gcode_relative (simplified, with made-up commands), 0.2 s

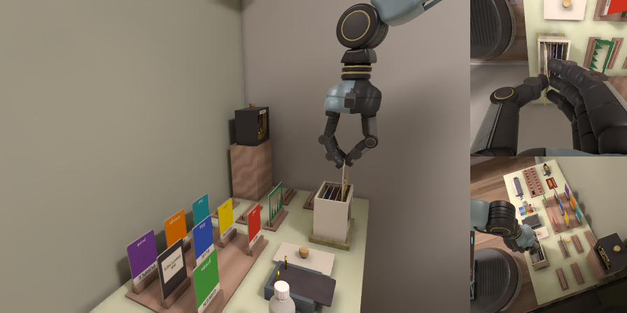R 561 -49 211, 7 2 -100, 99 12 7, 0, tips 0 -12 176, 30 6 177, 0 9 179, -30 7 177. Base. Camera 413 571 386, 59 -76 -27, -80 -60 -6

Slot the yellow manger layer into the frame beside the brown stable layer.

G91 G1 X-0.8 Y0.0 Z-5.4
